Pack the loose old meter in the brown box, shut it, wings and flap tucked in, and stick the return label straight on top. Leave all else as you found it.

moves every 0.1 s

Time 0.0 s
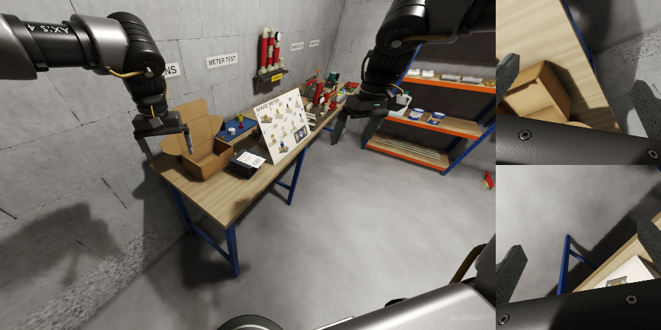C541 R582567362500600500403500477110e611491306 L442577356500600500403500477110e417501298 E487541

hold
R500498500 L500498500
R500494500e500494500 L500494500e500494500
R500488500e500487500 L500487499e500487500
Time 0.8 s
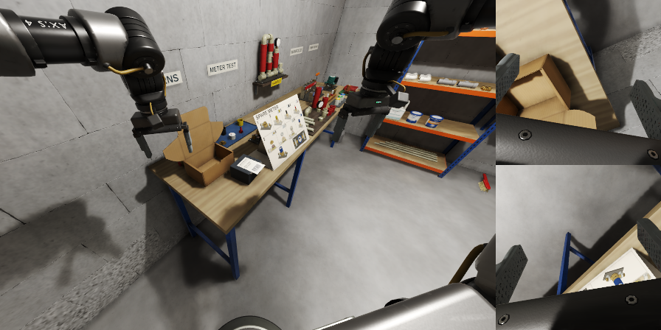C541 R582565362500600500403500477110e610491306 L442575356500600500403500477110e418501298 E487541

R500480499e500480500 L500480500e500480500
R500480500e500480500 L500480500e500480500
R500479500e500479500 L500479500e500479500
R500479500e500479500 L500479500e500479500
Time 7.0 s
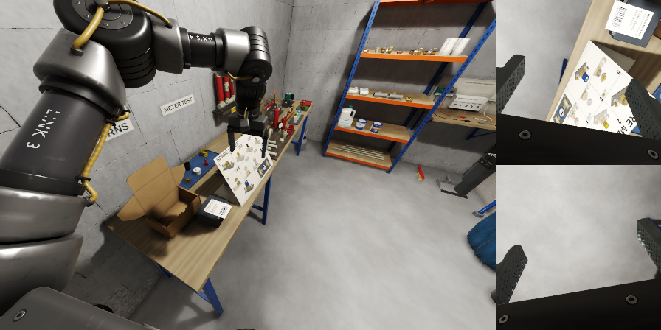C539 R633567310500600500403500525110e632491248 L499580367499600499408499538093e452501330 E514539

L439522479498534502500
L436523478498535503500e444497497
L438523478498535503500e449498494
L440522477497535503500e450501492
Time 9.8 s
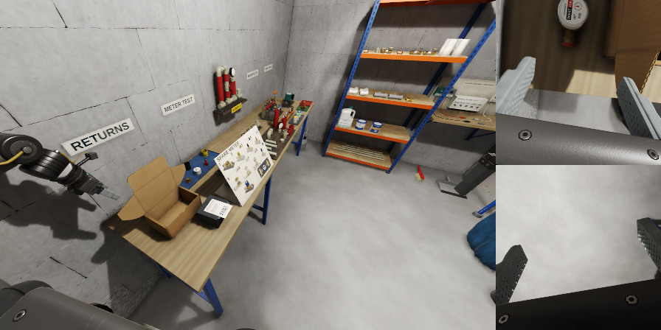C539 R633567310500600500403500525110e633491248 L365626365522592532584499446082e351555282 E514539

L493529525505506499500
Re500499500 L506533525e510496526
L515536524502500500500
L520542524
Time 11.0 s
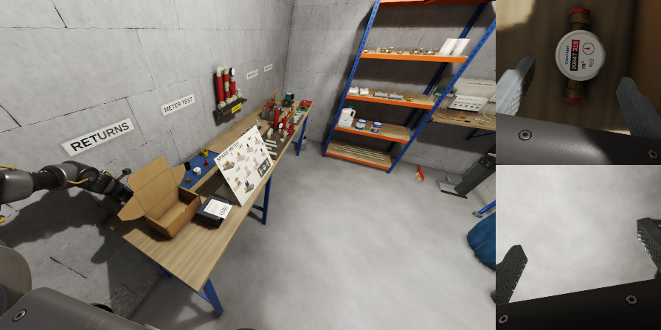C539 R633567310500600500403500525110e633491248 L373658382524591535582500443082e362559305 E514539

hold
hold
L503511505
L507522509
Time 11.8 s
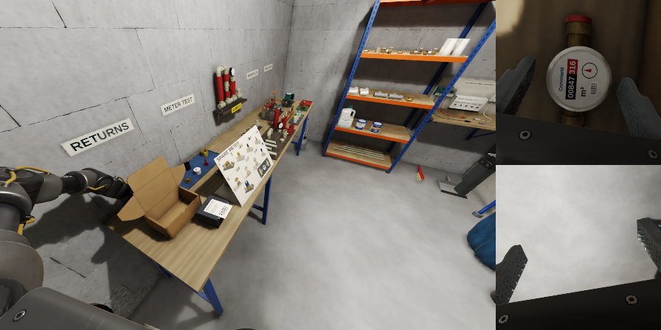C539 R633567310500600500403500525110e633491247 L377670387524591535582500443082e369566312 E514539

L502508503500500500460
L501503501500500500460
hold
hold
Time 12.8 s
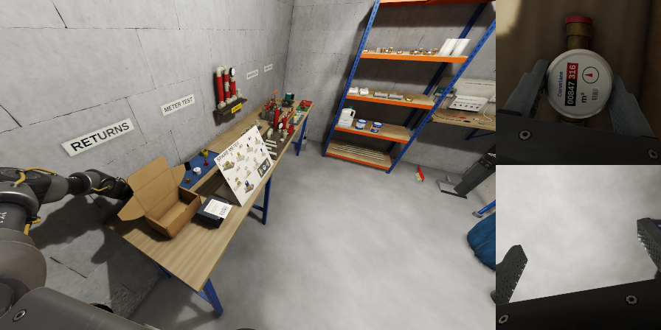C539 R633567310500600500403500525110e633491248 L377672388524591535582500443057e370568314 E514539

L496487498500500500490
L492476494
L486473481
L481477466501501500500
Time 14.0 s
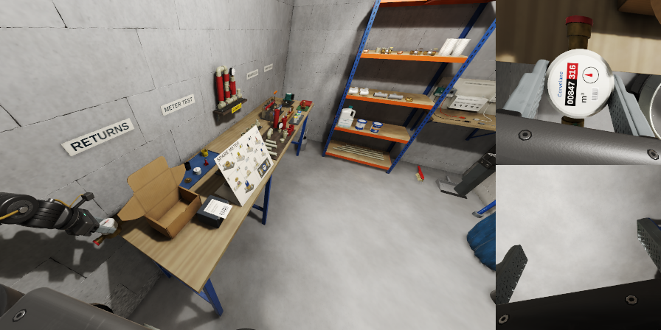C539 R633567310500600500403500525110e633491247 L362654342523591536584500445057e347556264 E514539

L529489458500488500500e497503451
L535488468500487500500
L542486481500484499500
L546485493500481499500
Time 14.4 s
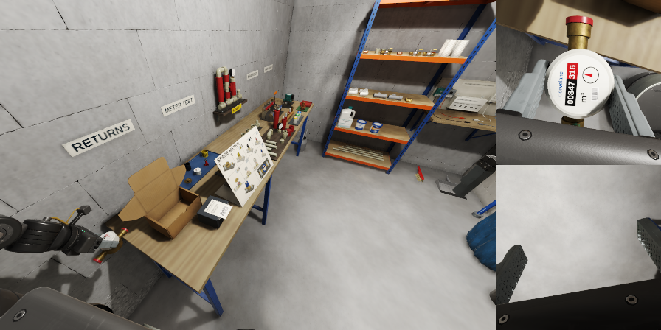C539 R633568310500600500403500525110e634492248 L376650328515591540593500464057e346558249 E514539

L547485506500480499500
L546486515499480500500
L540488526499484500500
L534491534500489499500
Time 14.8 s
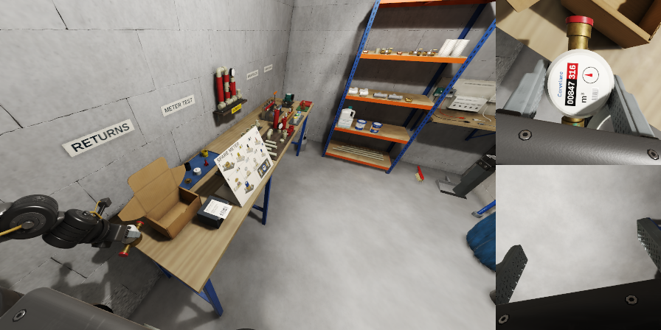C539 R633568310500600500403500525110e634492248 L395644333503591542600501491057e347557268 E514539

L529493542500491499500
L524494546500491500500
L522495548501492500500
L522495549501492500500
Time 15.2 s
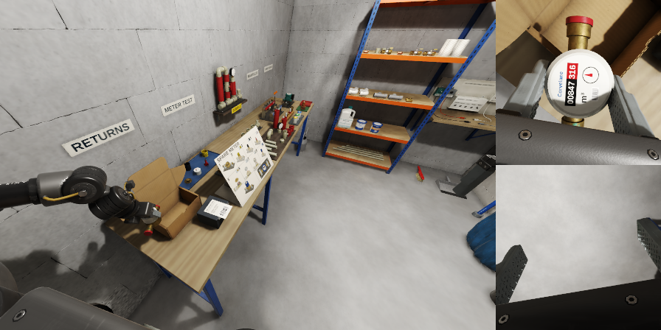C539 R633568310500600500403500525110e634492247 L406643353499591542600500504057e357556295 E514539

L521496548500492500500
L519497547500492500500e531496545
Re498501500 L514503542501495500500e527498535
L508508534
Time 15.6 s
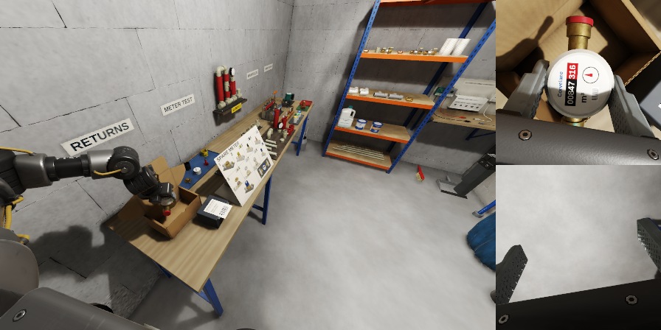C539 R633567310500600500403500525110e633491247 L414642373494591542599500515057e369554314 E514539

L503507519
hold
L499498498500500500500
hold
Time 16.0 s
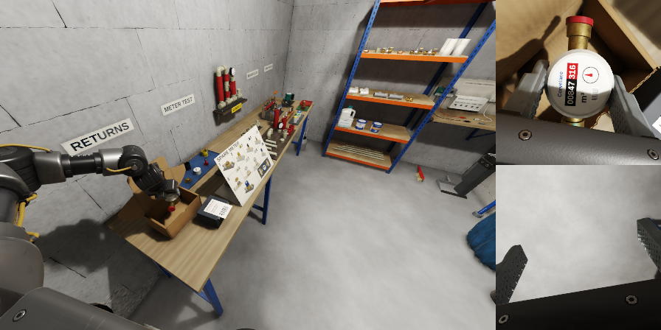C539 R633567310500600500403500525110e633491247 L415644378494591542599500515057e372555317 E514539

hold
hold
hold
L499517499
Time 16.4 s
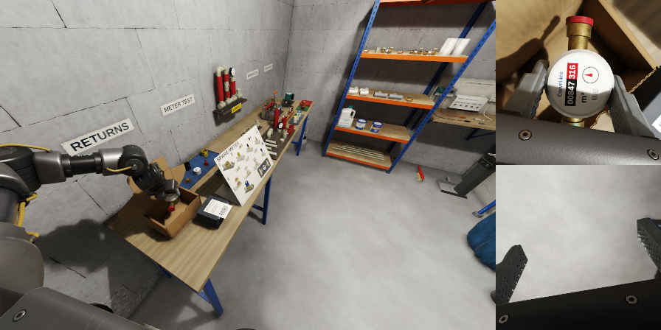C539 R633567310500600500403500525110e633491247 L414644378494591542599500515057e372555317 E514539

L498536499
L498544499
L498540500
L498534499
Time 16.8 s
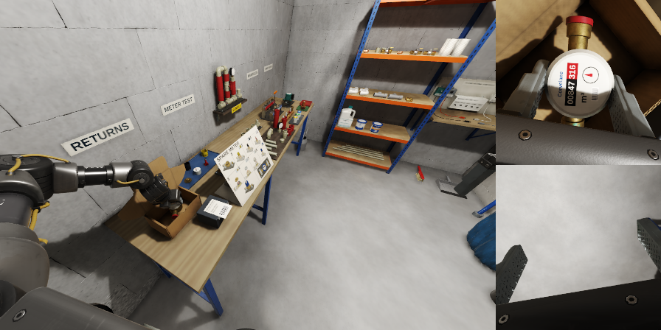C539 R633567310500600500403500525110e633491247 L414661378494591542599500515057e375564319 E514539

L499526498e506511504
L500518498
L500511499
L500506499
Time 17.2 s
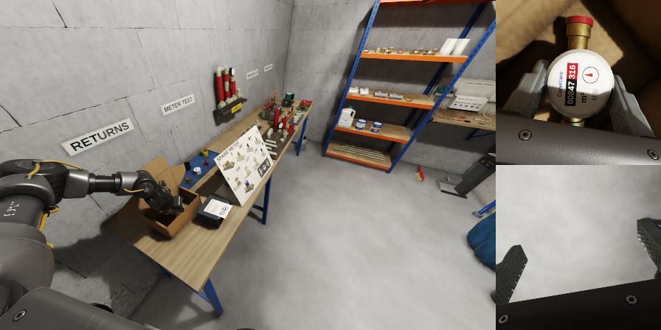C539 R633567310500600500403500525110e633491247 L414670378494591542599500515057e377568321 E514539

hold
hold
L500499500
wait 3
R521498485504488498500e505495475 L500500500500500500518
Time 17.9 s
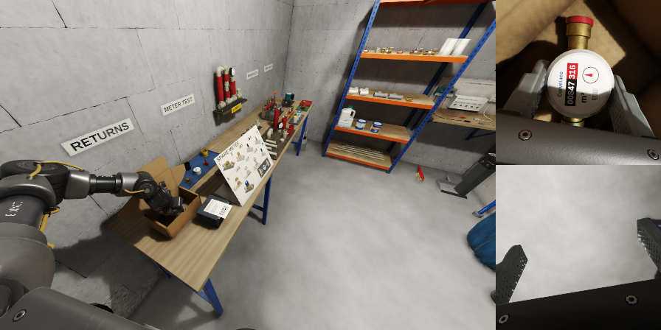C539 R633567310500600500403500525110e633491247 L414671378494591542599500515057e377568321 E514539

R541496470508476496500e514499450 L500497499
R548496463510471495500e520508440 L501483491
R548498463511470494500e517510440 L503466483
R543504465511468494500e516515440 L504455478
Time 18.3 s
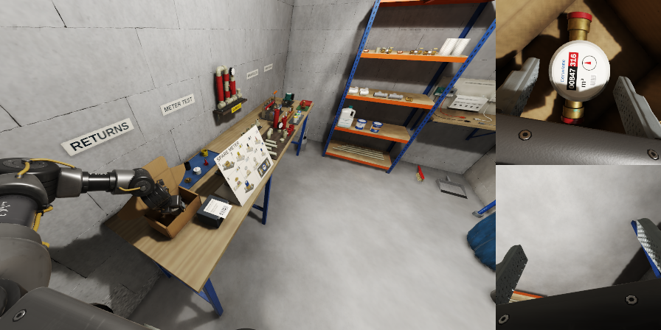C539 R652566297504599515401506486110e640493224 L414663375494591542599500515075e374564318 E514539

R535511467511466493500 L504451477500500500465
R528518470511465492500 L507450480499499499500
R523524472511463492500 L514451484497498498500
R515528479512464491500 L529458493492495492500
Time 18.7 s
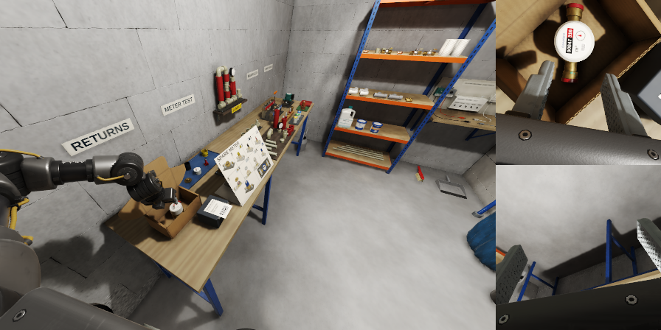C539 R665573284501594533422522441110e649509200 L418643366496591541599498516041e370555315 E514539

R507531487513464490500 L543463503487492486500
R499532496513464489500e505540469 L551467510484490483500e524479524
R492532502513464488500e499524475 L554469513484490482500
R486531507514465487500 L554469514484490482500
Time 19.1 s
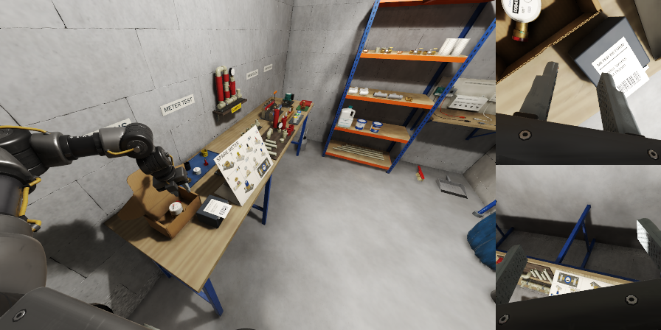C539 R665586281493586550468546417110e651526186 L438627369514597522593480531040e378547323 E514539

R481528510515466486500 L553468513484490482500
R477525514516467485500 L553467513484490482500
R474523519517468485500 L554467513485490482500
R471520522518468485500 L555467513485490482500
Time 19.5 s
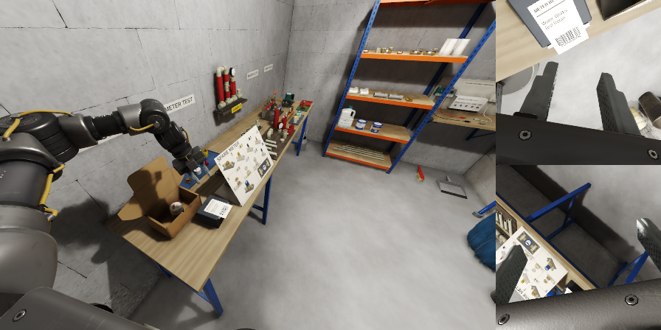C539 R654599288480574565527568431110e652534184 L464611376540592502577465553040e393544334 E514539

R469517524518469484500 L554467513485490482500
R466512525519471482500 L553466514485490482500
R462508527520471480500 L554465515485489482500
R462504527521472480500 L554465514485490482500
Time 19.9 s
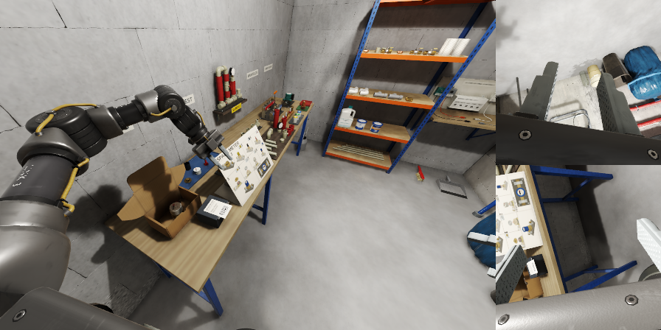C539 R641603298469563572564569467110e655539188 L485598381561579491560462570040e402544338 E514539

R462503526521473480500 L549467513487491483500e525505510
R461500525521474479500 L531479509492494489500e513503506
R462496523521476478500 L510494503
R460493520522476477500
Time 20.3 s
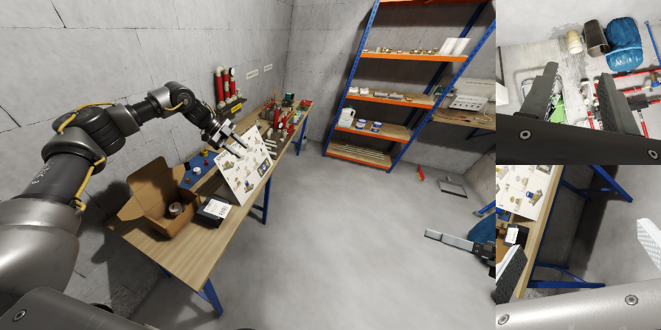C539 R624604309458551575586548516110e658548196 L498589384573567488547463580040e409545341 E514539

R459491519523476477500
R461490519523478477500
R466491518522480478500 L500500500500500500500
R478495511514486486500
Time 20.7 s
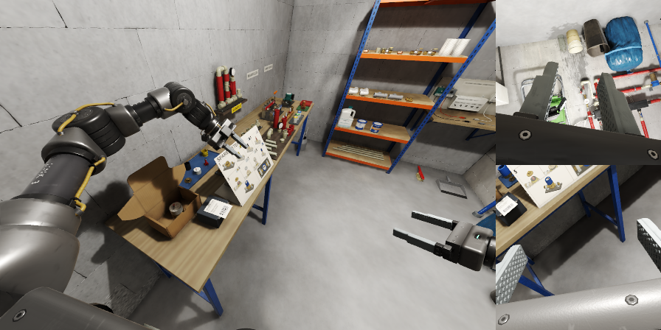C539 R608600317449541575584506554110e661557205 L499589385573567488547463580040e410546341 E514539

hold
hold
hold
hold
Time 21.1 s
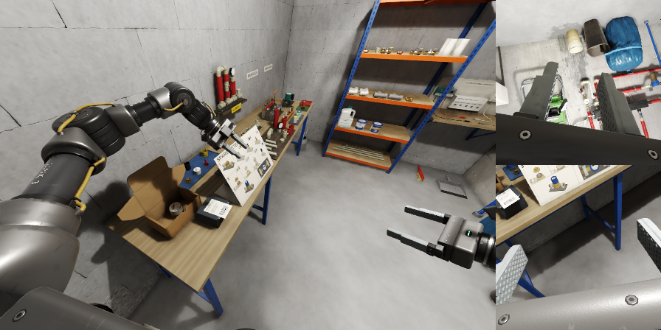C539 R606599318447541574581500558110e661558207 L498589385573567488547463580040e409546341 E514539

B500500499
B500500491
B500500475
R501499499 L502499499 B500500457
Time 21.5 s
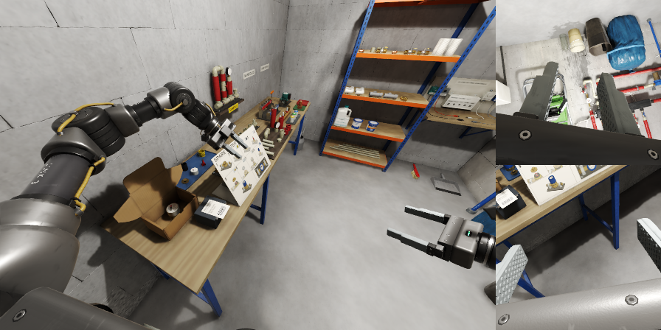C539 R606599318447541574581500558110e661558206 L498590384574567488547463580040e410546341 E514539

B500500443
R503500497 L504499499 B500500437
B500500436
L500500500 B500500441
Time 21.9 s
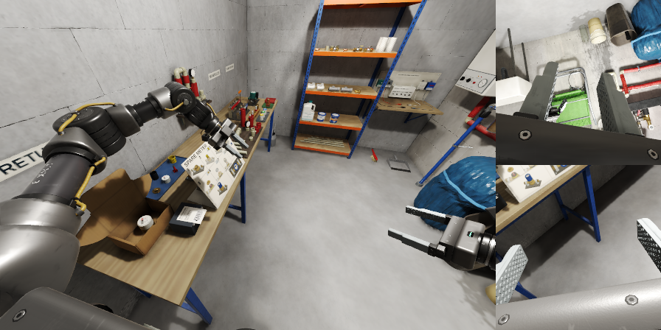C539 R606599318447540574581500558110e660557206 L499589385573567488547463580040e409546341 E514539

B500500452
B500500467
R498500501 L497500500 B500500484
R498500502 L496500500 B504500497
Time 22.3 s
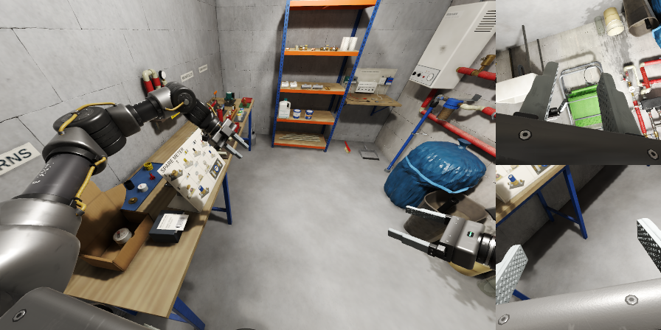C539 R606599318447540574581500558110e660558207 L499589385573567488547463580040e409546342 E514539

B512500502
B522500501
B532500500
B541500500
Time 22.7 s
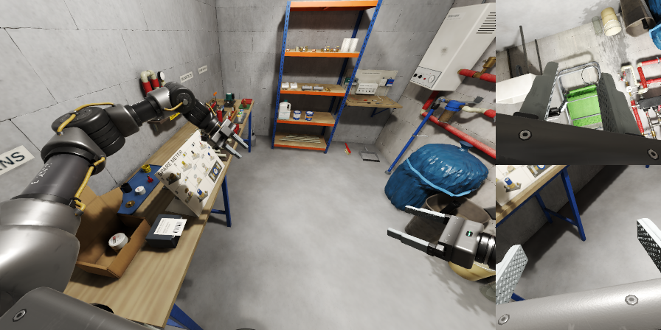C539 R606599318447540574581500558110e661558208 L499589385573567488547462580040e410546342 E514539

B549500500
B555500500
B560500501
R499500501 B565500501
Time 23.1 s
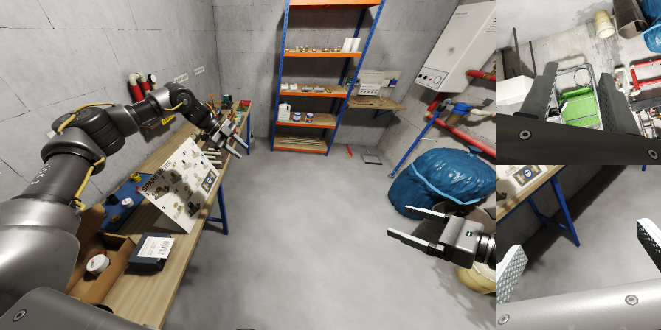C539 R606599318447540574581500558110e661558207 L498589385573567488547462580040e410546342 E514539

B567500501
B567500500
B566500500
B565500500
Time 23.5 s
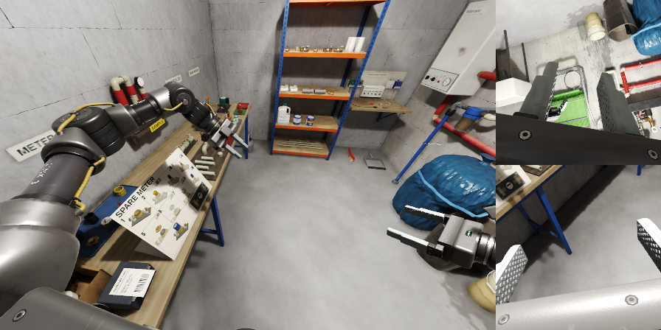C539 R606599318447541574581500558110e660558206 L498590384573567488547463580040e409546341 E514539

B561500501
B556500501
B549500501
B542500500
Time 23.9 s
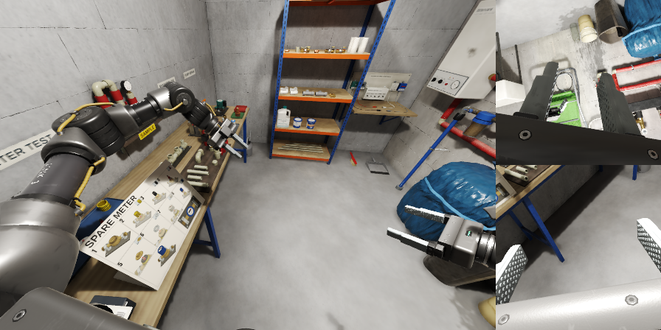C539 R606599318447541574581500558110e661558206 L498590384573567488547463580040e409545340 E514539

B534500500
B524500500
B514500500
B505500501
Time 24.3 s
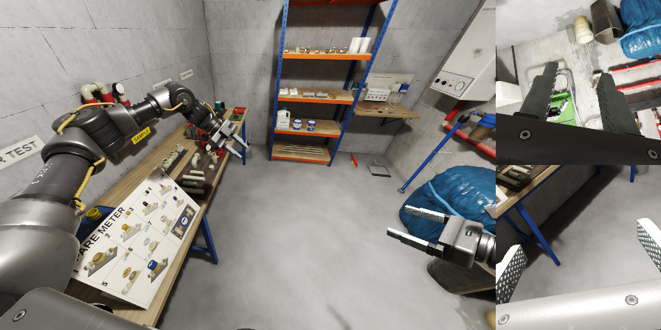C539 R606600318447541574581500558110e660558206 L498590384573567488547463580040e409545340 E514539

B500500504
B499500510
B500500518
B500500525
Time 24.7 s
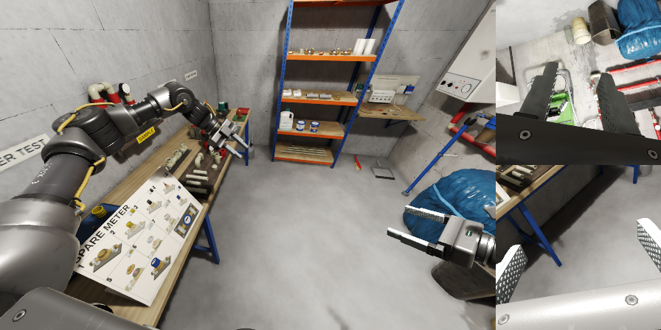C539 R606599318447540574581500558110e661558209 L498589385573567488547463580040e408546341 E514539

B500500530
L498501501 B500500536
R499499499 B500500542
R499499500 B500500547
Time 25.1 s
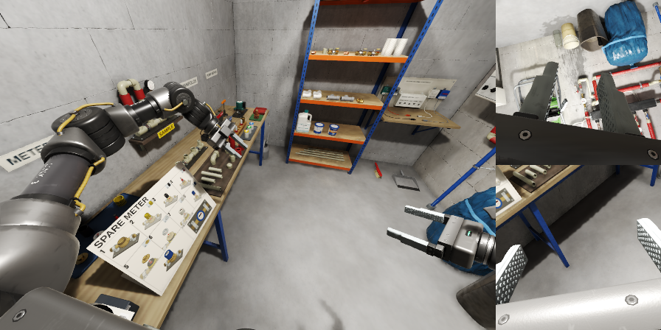C539 R606599318447541574581500558110e661558207 L498590385573567488547463580040e409546341 E514539

B500500552
R499500501 B500500557
L499500501 B500500563
B500500566
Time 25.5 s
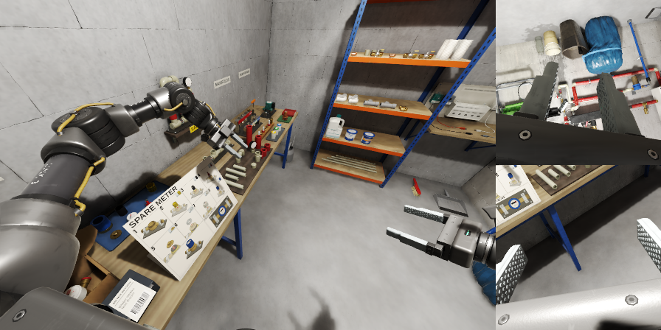C539 R605599318447541574581500558110e660558207 L498590385573567488547463580040e409546341 E514539

L498499499500499500500 B500500571
B500500574
B500500577
B500500578
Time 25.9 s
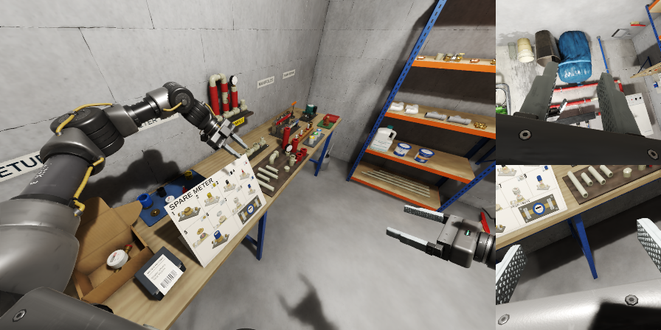C539 R605599318447541574581500558110e661558207 L498589384573567488547463580040e409546341 E514539

B500500580
B500500583
R499499500 B500500584
B500500585
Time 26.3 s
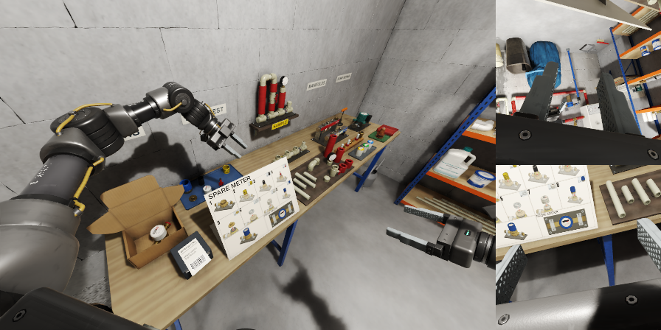C539 R605599318447541574581500558110e661558207 L498589385573567488547463580040e409546341 E514539

B500500585
B500500585
B500500583
R500500499 B500500582
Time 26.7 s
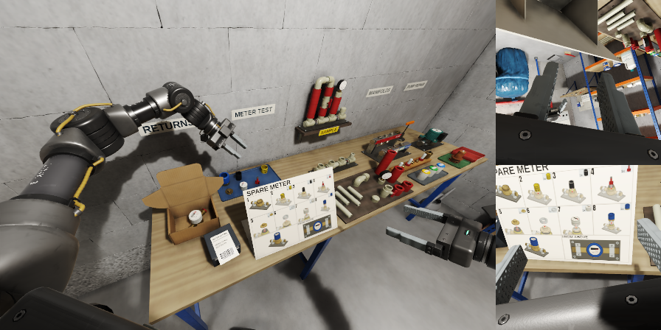C539 R605599318447541574581500558110e661558207 L498589384573567488547463580040e409546341 E514539

B500500581
B500500577
B500500575
B500500572
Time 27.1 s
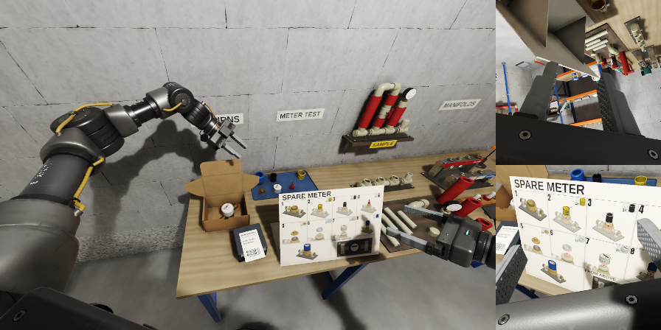C539 R605599318447541574581500558110e661558207 L498589384573567488547463580040e409546341 E514539

B500500567
B500500562
B500500559
B500500553
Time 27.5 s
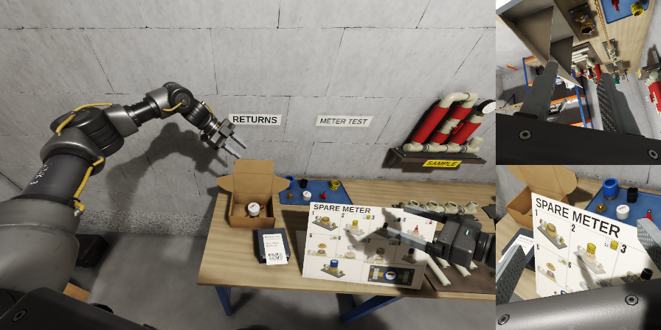C539 R605599318447541574581500558110e661558207 L498589385573567488547463580040e409546341 E514539

R501500499 L501500499 B500500549
B500500543
L501500500 B500500537
L501499500 B500500531
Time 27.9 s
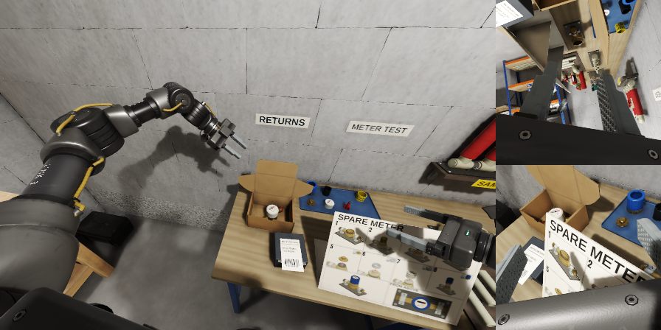C539 R606599318447541574581500558110e661558207 L498590385573567488547463580040e409546341 E514539

R501500499 B500500525
B500500519
L501500500 B500500512
R501499499 L502500500500501500500 B500500506
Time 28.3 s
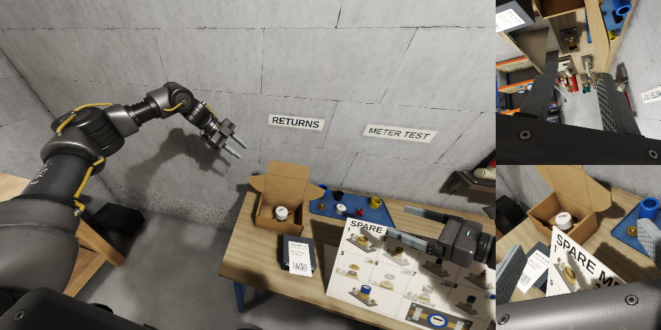C539 R606599318447541574581500558110e661558207 L498589385573567488547463580040e409546341 E514539

hold
hold
L500500499
R499500500
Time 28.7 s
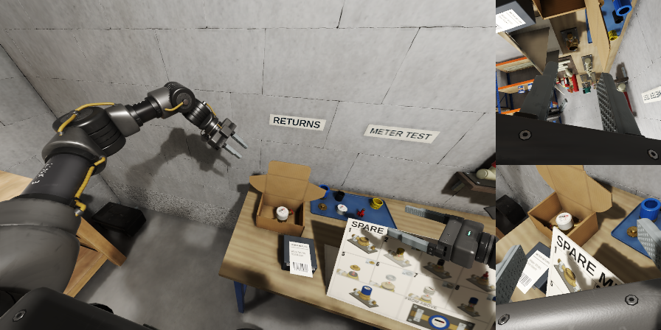C539 R606599318447541574581500558110e661558207 L498589385573567488547463580040e409546341 E514539

hold
hold
hold
L520510507491494503500
